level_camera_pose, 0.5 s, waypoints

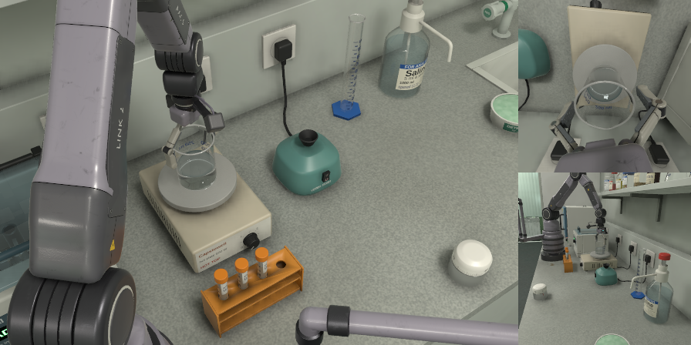R -127 655 680, 0 100 0, -62 0 -78, 92. Camera 823, -2 72 69, 100 2 0
R468664420500600500438500422092

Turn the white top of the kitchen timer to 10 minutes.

R475652418500600500440500420092
